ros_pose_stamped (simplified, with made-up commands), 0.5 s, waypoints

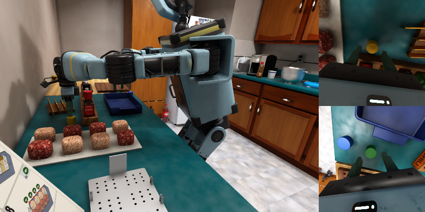R 415 -355 67, 1 -1 -100, 72 70 0, 58. L 610 116 64, 0 -1 -100, 24 -97 1, 58. Base. Camera 355 932 378, -18 -93 -32, -98 17 7
right_pose: {position: {x: 0.4154, y: -0.3554, z: 0.0674}, orientation: {x: 0.390, y: 0.921, z: -0.003, w: 0.009}}
right_gripper: {position: 0.0578}
left_pose: {position: {x: 0.6102, y: 0.1163, z: 0.0639}, orientation: {x: 0.993, y: 0.120, z: -0.002, w: 0.004}}
left_gripper: {position: 0.0581}
base: {forward: 0.0000, left: 0.0000, turn_left: 0.000}

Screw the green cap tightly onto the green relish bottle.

right_pose: {position: {x: 0.4127, y: -0.3559, z: 0.0255}, orientation: {x: 0.399, y: 0.917, z: -0.003, w: 0.009}}
left_pose: {position: {x: 0.6102, y: 0.1169, z: 0.0642}, orientation: {x: 0.993, y: 0.122, z: -0.002, w: 0.004}}
base: {forward: 0.0000, left: -0.0001, turn_left: 0.000}
